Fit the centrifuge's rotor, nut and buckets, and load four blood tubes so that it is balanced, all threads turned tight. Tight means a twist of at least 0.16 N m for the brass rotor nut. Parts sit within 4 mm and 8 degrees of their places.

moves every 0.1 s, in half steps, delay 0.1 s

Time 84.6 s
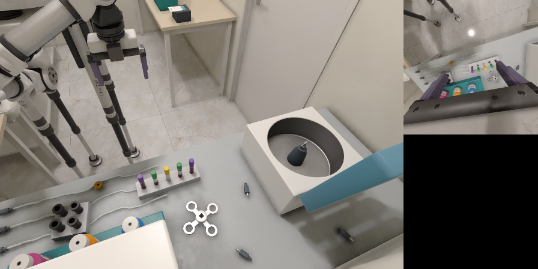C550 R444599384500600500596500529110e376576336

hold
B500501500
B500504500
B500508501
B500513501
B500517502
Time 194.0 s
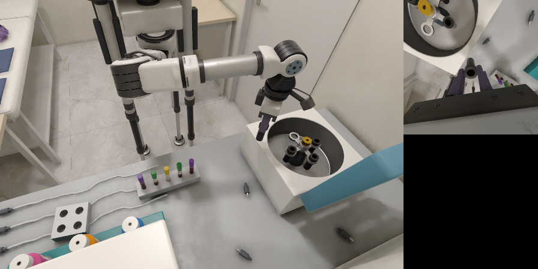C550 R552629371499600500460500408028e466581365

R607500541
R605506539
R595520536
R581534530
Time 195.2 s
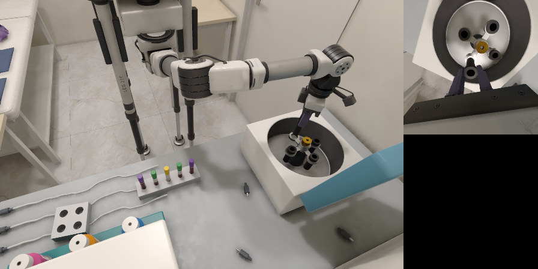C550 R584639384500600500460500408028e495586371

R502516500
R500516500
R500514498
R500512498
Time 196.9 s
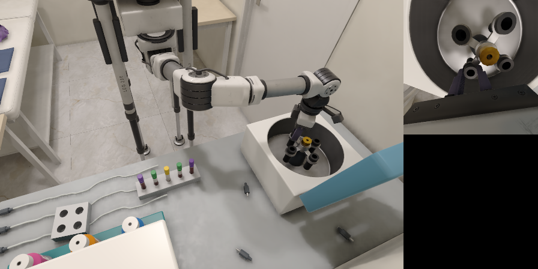C550 R584656383499600499460498408036e496594369

hold
hold
R500500500
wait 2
R500478500
R494458498500500500495
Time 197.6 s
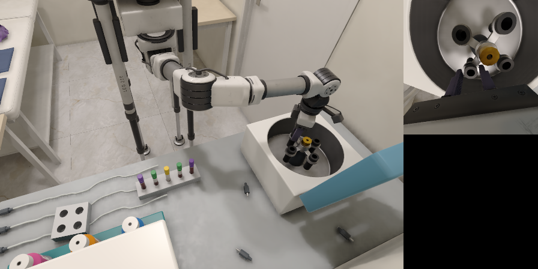C550 R584655383499600499460499408037e496593369

R476450493
R450456487
R423468480
R403484475
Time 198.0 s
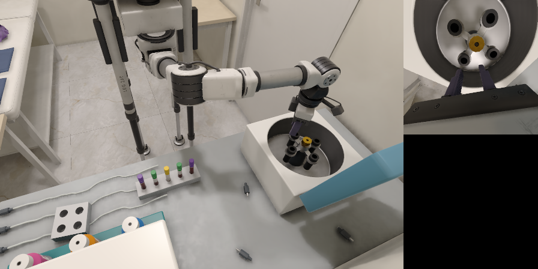C550 R575645381499600499460498408037e486588367

R393494473e395500473
R391498473e393530469
R391502473e393530477
R391502473e392518489
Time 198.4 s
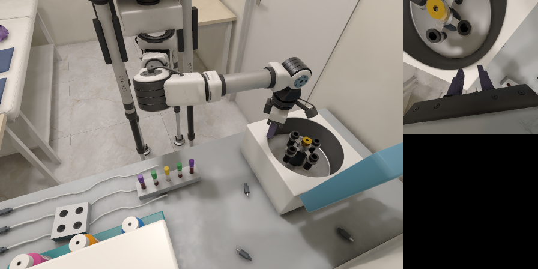C550 R552645375500600499460499408032e463590361

R391500473e390510499
R393500473e390510507
R393502473e388510515
R391502473e391510523
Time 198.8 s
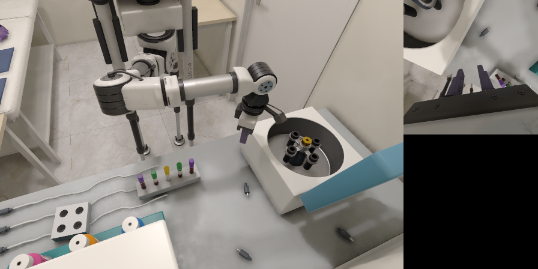C550 R529645369500600499460499408032e439593362

R391500473502500500500e391506533
R393500473e393496543
R393500473
R393502473
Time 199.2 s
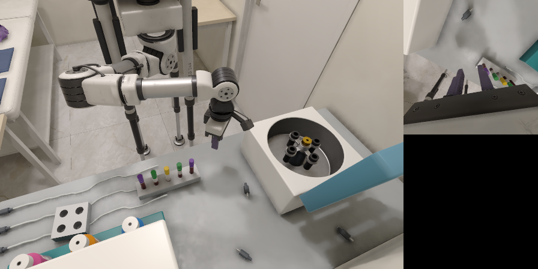C550 R509645364500600500460500408032e422593368

R393512473
R397524473
R415542478
R436558484
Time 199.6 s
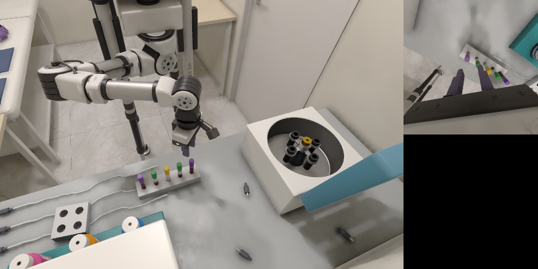C550 R485650358501600500460500408032e398600381

R462558489
R484546494
R498526498
R500510500
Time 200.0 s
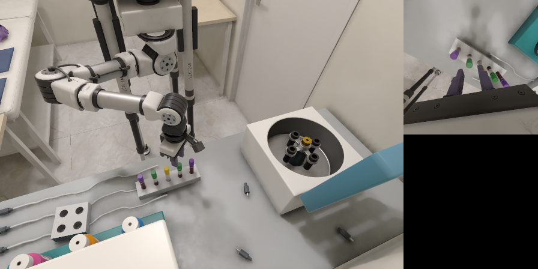C550 R480659356500600500460500408032e394605384

hold
hold
R502514504
R504530506
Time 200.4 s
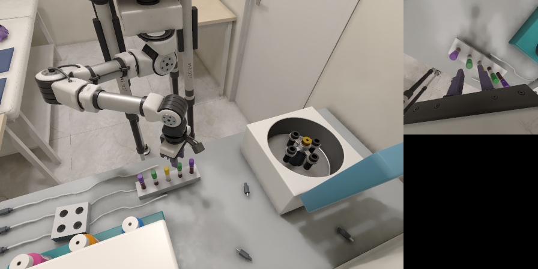C550 R480660356500600500460500408032e394605384

R504536504
R502534500
R500532500
R500526500
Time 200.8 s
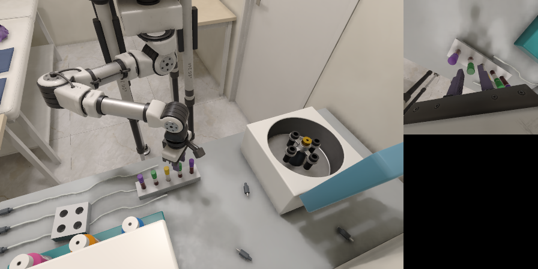C550 R481667357500600500460500408032e394608383

R500514500
R500504500
hold
R500500500500500500481
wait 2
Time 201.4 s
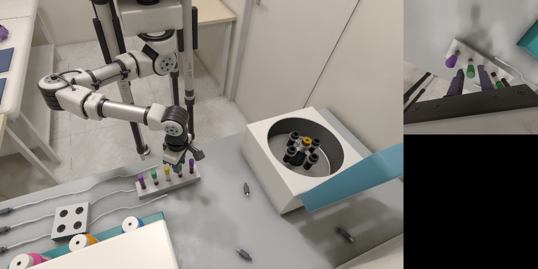C550 R481670357500600500460500408032e394610383

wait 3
R500500500500500500494
hold
hold
R500476500
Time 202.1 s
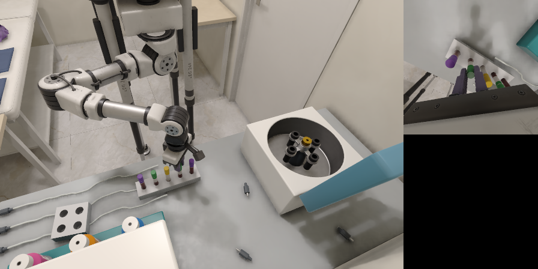C550 R481670357500600500460500408017e394610383

R500446500
R504416502
R510398502
R526392501e528450487
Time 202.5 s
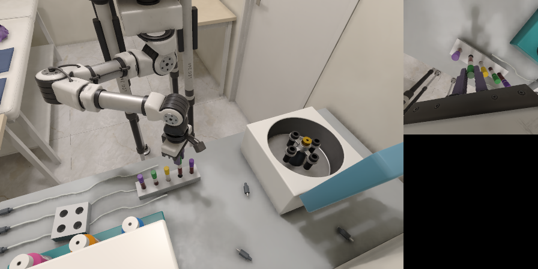C550 R481654357500600500460500408017e395602384

R542394501
R562406500
R580418502
R594434502
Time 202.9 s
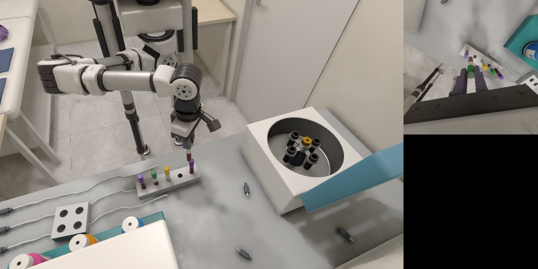C550 R494633357500600500460500408017e407590377

R602448501
R608462501
R612474501
R614482503
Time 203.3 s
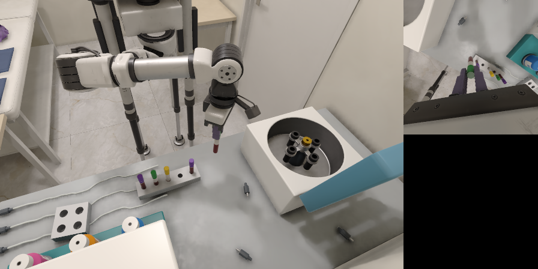C550 R516624358499600500460500408017e429582370

R616488503
R616494501500500498500
R616498501
R616500501
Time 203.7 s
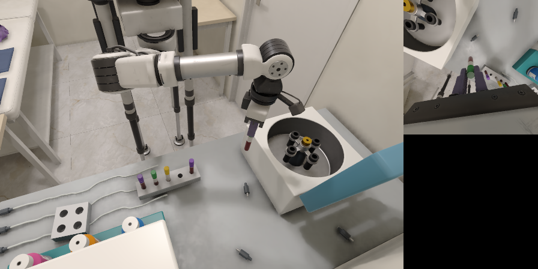C550 R538623358499600501460500408017e447579366

R616502501
R616502499
R616502499
R616502501
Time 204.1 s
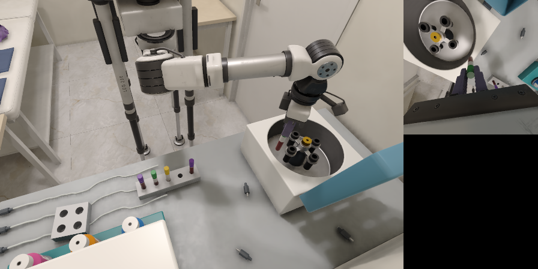C550 R563623359499600501460500408017e471580366

R614504501
R610512499
R598520497
R566530498
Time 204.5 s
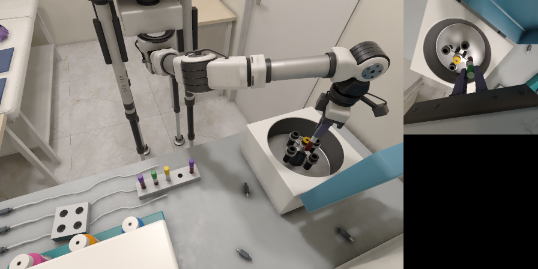C550 R589625359499600501460500408017e502585376

R534534497
R512524496
hold
R500502500
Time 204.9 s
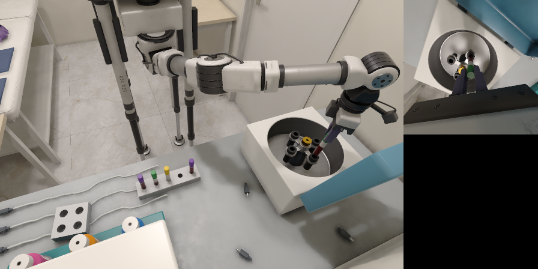C550 R594629359500600500460500408017e507588377

hold
hold
R500506500
R502514500
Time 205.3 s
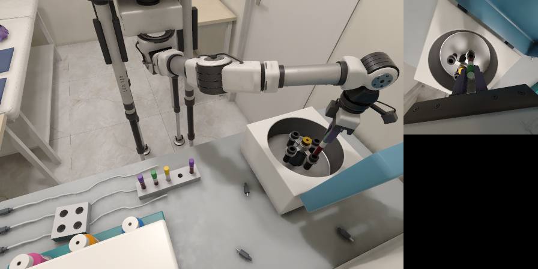C550 R593629359500600500460500408017e507588377

R502516498
R500516500
R500514500
R500514500
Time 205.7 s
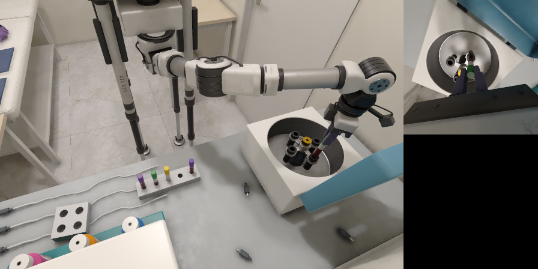C550 R594633359500600500460500408017e506589376

hold
hold
hold
R500520500
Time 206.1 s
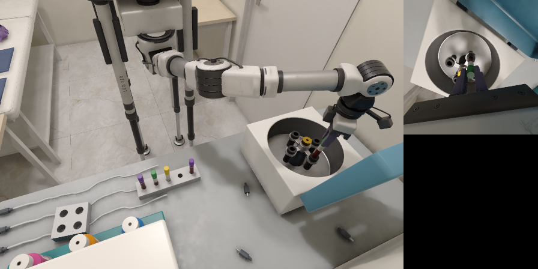C550 R594634359500600500460500408017e506590376

R500542500
R500558498
R500560498
R500550500
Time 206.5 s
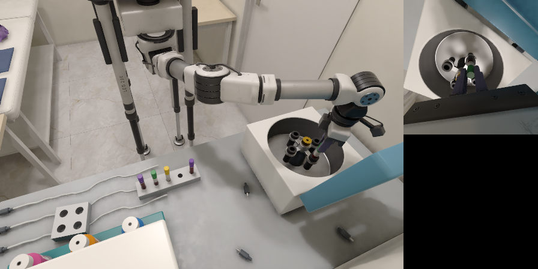C550 R594643359500600500460500408017e505593374

R500532500500500500512
R500516500
R500506500
hold
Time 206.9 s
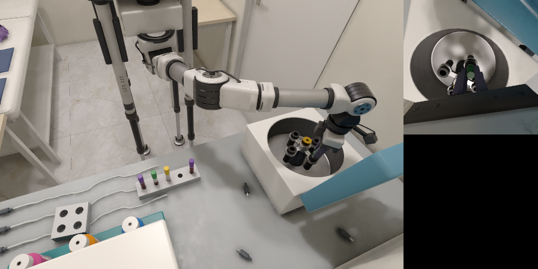C550 R594650359499600500460500408022e505597373

hold
hold
hold
hold
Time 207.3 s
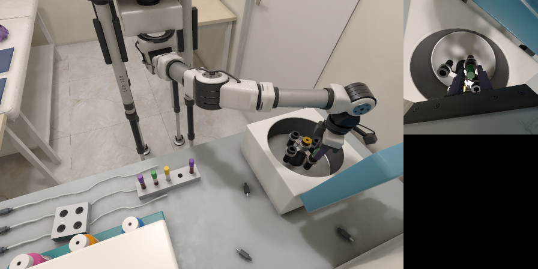C550 R594650359499600500460500408029e505597373

hold
R500480500
R498462500
R490462500
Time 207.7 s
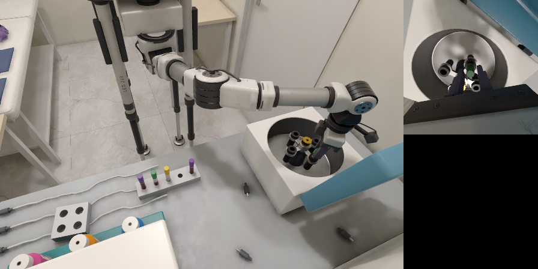C550 R594647359500600500460500408029e505596373

R478478501500500500503
R450490495
R424494494
R402496493
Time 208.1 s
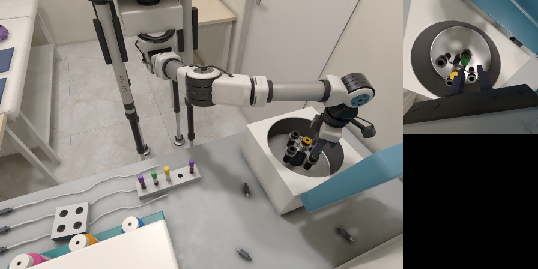C550 R586643359500600500460499408029e499592371

R394498493
R390502493
R390502493
R390500493
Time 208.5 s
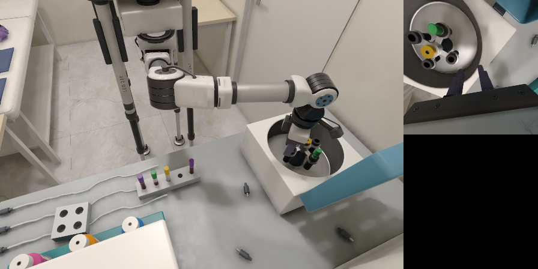C550 R561642357500600499460500408032e471588363

R390500491
R390500491
R390500491
R390500493
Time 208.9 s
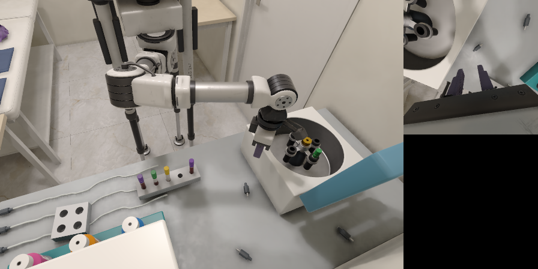C550 R540642355500600500460500408032e453587362

R390502493e396508519
R390500493
R392500491
R392500491500502502500
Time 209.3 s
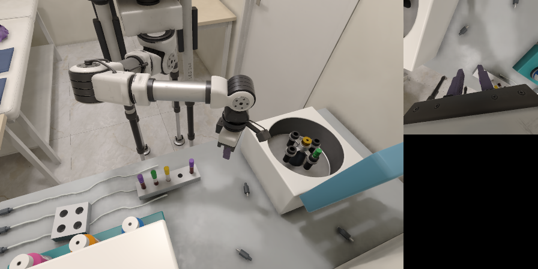C550 R514642353500600500460500408032e425588368

R390500493
R390502493
R390502493
R392502493
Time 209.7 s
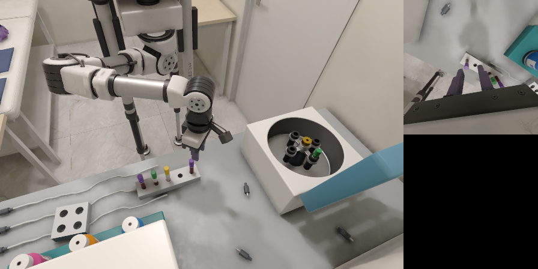C550 R491642351500600500459500409032e405591379

R392504491
R394516491
R400532493
R418552494
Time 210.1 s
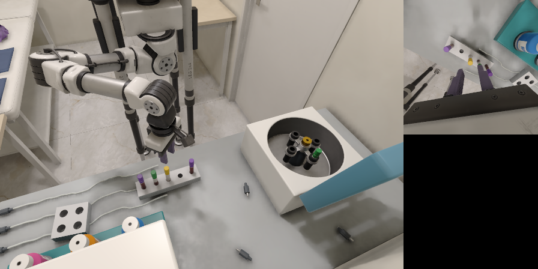C550 R468646350500600500459500409032e389596392

R438566496
R466562497
R486546498
R496526500
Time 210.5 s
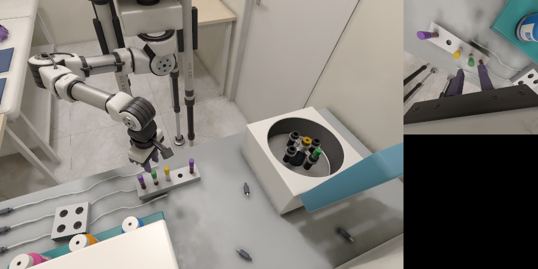C550 R460658349500600500459500409032e383603398

hold
hold
hold
R502516500
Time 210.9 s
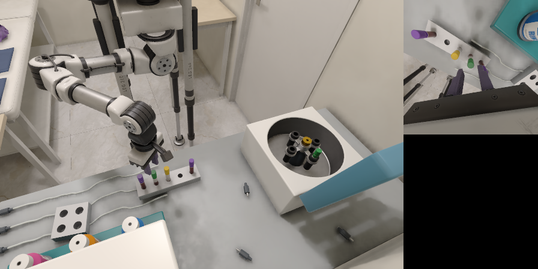C550 R459659349500600500459500409032e383604398

R502532498
R502538498
R500536500
R500530500
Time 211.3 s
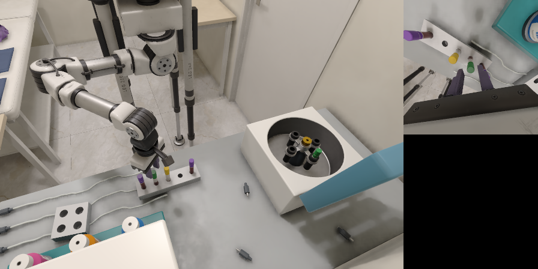C550 R460666349500600500459500409032e383607397

R500524500
R500514500
R500506500
hold
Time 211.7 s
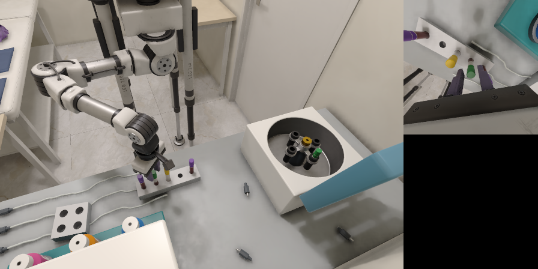C550 R460670349500600500459500409032e383609397

R500500500500500500481
hold
hold
hold
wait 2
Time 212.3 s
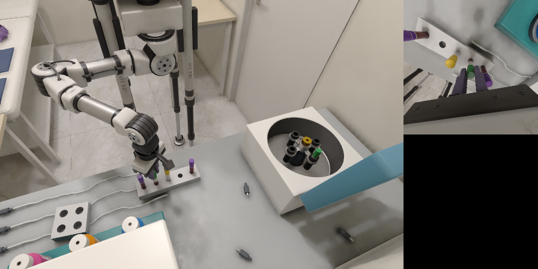C550 R460670349500600500459500409017e383609397

hold
R500500500500500500494
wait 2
R500476500
R500448500e502480502
R504420502e506468500
R508402504
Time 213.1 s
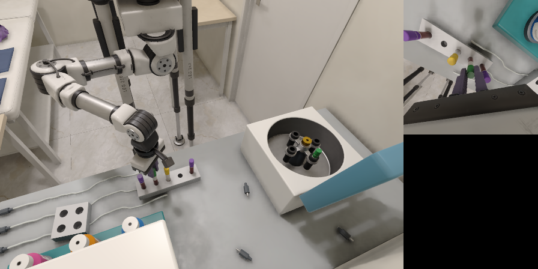C550 R460663349500600500459500409017e383605397

R520392505
R532394509
R550404515
R566414518
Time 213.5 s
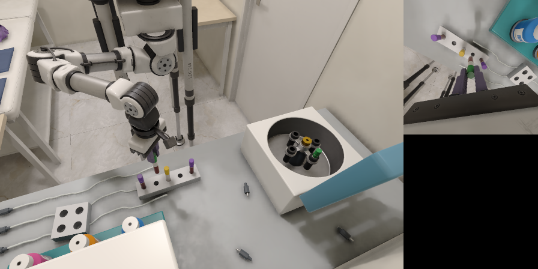C550 R465640350500600500459500409017e389593395

R581428522
R591442524
R599456525
R603466527
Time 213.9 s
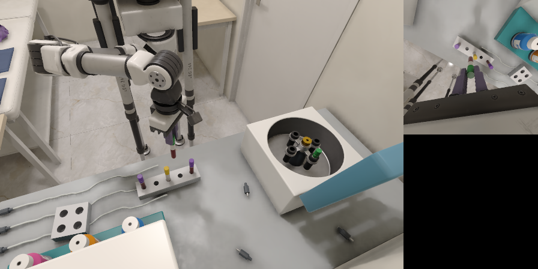C550 R482626355499600500459500409017e402582386

R605476529e581482446
R607484529e586500440
R609492529e591500446
R609496529e597510445
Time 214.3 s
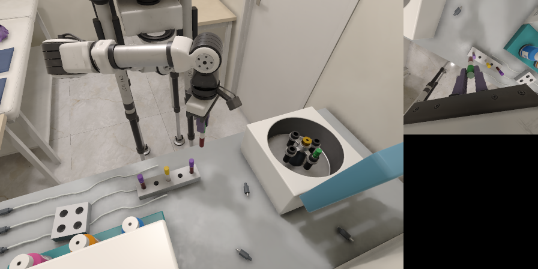C550 R502621361499600500459500409017e415580377

R609498529500498498500e601508453
R609500529e601494467
R609500529e603490477
R609498529e609512475
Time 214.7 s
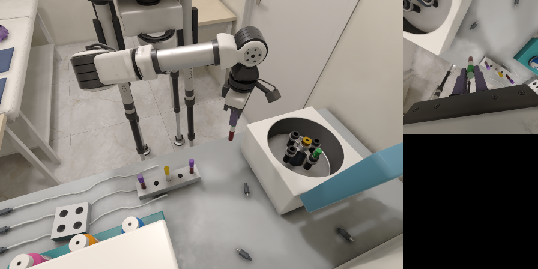C550 R528620368500600500460500408017e443579367

R609500529e612518481
R609502529
R607500529
R607498529
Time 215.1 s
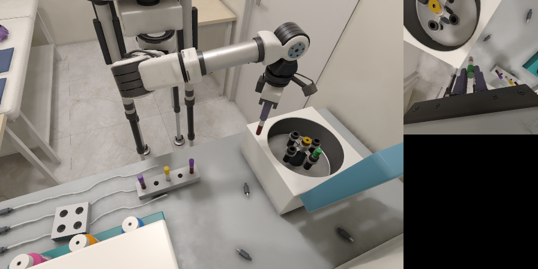C550 R552621374499600500460500408017e467580365

R609500529
R607506529
R599518525500500498500
R585530522
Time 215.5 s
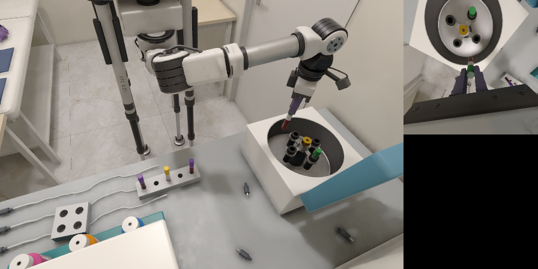C550 R574621381499600500460500408017e489581371

R554538513
R526538505
R506524500
R500508498
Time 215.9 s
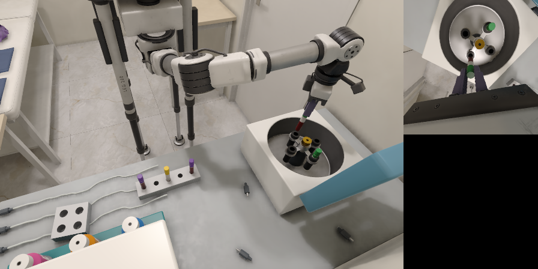C550 R584629384500600500460500408017e496585372

hold
hold
R500508500
R500514500500500502500
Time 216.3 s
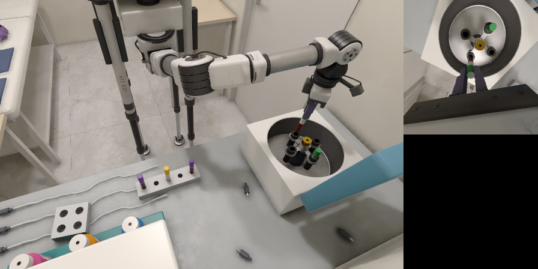C550 R584630384500600500460500408017e496585372

R500516500
R502516500
R500516500
R500514500
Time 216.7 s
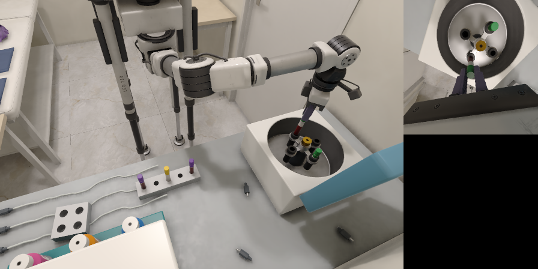C550 R584633384499600500460500408017e496586372

hold
hold
hold
R500520500
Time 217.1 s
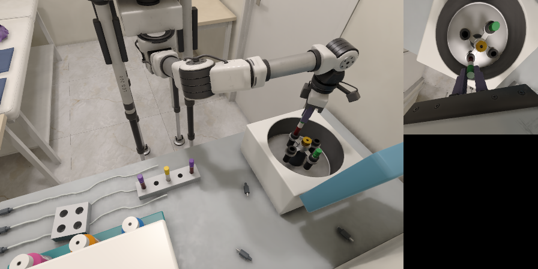C550 R584634384499600500460500408017e496587371

R500542498
R500558498
R500558500
R500548500
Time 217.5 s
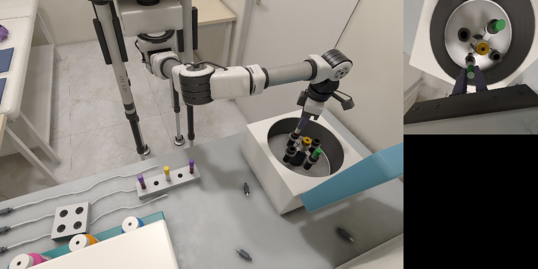C550 R584643383499600500460500409017e496590370

R500534500500500500512
R500518500
hold
hold
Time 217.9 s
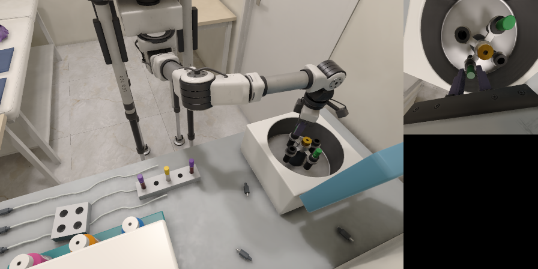C550 R584649383499600500460500409029e496593369

hold
hold
hold
R500480500
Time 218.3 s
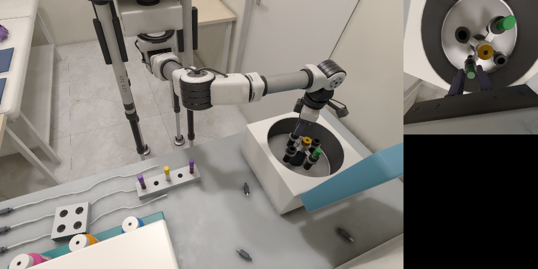C550 R584649383499600500460500408029e496593369

R498464500
R492464498
R480478497500500500503
R456488489
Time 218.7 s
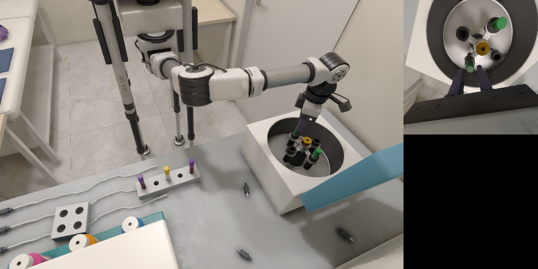C550 R583643383499600500460500408029e495591369

R430494482
R409498478
R399500477
R395500475e395504477
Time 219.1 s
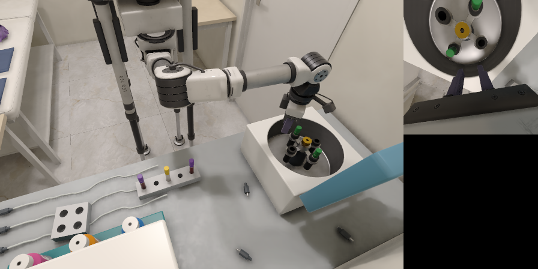C550 R565642379500600500460500408032e476588364

R395500475e396506483
R395502477
R395502477
R395500475
